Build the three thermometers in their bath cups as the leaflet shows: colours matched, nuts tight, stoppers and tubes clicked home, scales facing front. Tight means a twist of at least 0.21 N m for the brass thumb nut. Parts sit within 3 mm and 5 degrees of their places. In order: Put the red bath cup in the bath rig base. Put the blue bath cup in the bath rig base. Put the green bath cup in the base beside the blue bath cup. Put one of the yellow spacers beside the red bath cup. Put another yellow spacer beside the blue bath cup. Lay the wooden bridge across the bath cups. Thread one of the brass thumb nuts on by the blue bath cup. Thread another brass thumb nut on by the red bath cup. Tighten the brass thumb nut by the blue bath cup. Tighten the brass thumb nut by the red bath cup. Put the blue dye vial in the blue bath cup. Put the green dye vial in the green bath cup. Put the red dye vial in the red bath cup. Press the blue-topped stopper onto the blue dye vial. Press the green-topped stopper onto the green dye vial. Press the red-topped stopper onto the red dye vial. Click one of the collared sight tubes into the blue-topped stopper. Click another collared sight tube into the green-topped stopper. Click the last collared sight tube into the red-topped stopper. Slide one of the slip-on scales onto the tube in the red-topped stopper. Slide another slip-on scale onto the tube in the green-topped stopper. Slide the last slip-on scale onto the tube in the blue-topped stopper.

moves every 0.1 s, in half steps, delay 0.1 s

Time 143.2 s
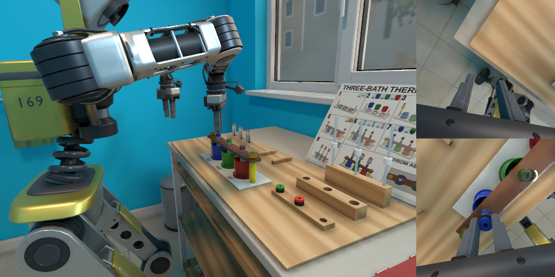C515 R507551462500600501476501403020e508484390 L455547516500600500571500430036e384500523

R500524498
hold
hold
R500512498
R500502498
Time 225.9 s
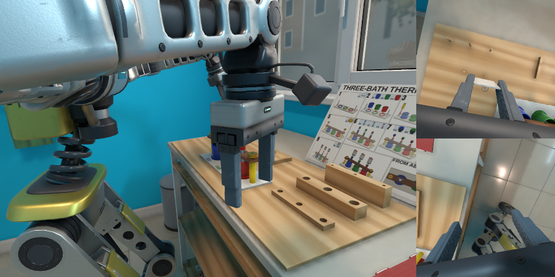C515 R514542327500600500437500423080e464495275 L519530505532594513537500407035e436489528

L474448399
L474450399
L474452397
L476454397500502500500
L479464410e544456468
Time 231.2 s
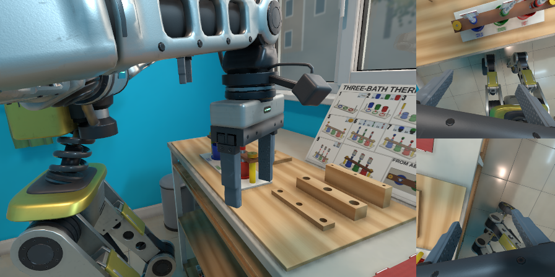C515 R514542327500600500437500423080e464495275 L482508449500600500490500400100e457469515

hold
hold
hold
hold
hold
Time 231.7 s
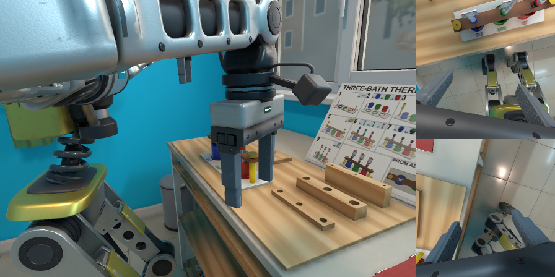C515 R514542327500600500437500423080e464495275 L482508449500600500491500400100e457469515

hold
hold
hold
hold
hold
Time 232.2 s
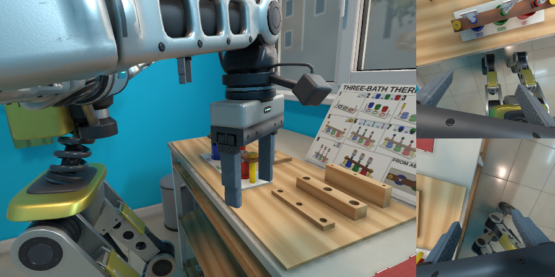C515 R514542327500600500437500423080e464495275 L482508449500600500491500400100e457469515

done
